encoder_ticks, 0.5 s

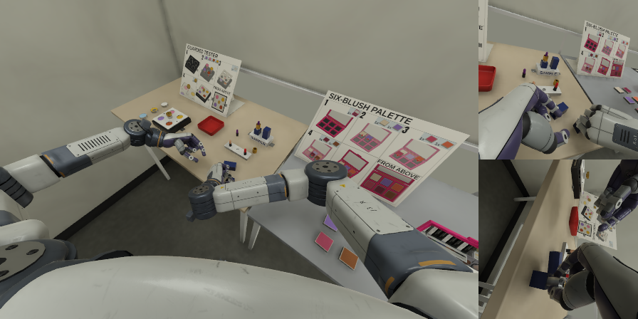R joints 62 -5 -103 99 7 -104 47, 447 104 46, 48 -53 -70, 75 66 2, 5, tips 15 33 124, 15 62 125, 6 44 66, -10 42 59, -21 41 53. L joints 48 68 -65 95 139 -50 -17, 481 222 121, -40 -72 -57, -88 48 0, 12, tips 15 -28 124, 15 -66 126, 7 -44 74, -10 -40 66, -21 -39 59. Torso joints 739. Base. Head 9 52. Camera 124 12 593, 61 9 -79, 15 -99 0
2755,1992,874,3175,2124,861,2583,5,15,33,124,15,62,125,6,44,66,-10,42,59,-21,41,53,2590,2824,1312,3128,3629,1484,1857,12,15,-28,124,15,-66,126,7,-44,74,-10,-40,66,-21,-39,59,739,0,0,2048,2148,2640

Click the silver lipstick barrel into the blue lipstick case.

2756,1992,873,3175,2125,862,2584,10,15,29,124,16,66,125,6,44,66,-10,41,59,-22,41,54,2590,2824,1312,3128,3629,1484,1858,12,15,-28,125,15,-67,126,7,-43,73,-10,-39,66,-21,-39,59,739,0,0,2048,2148,2640
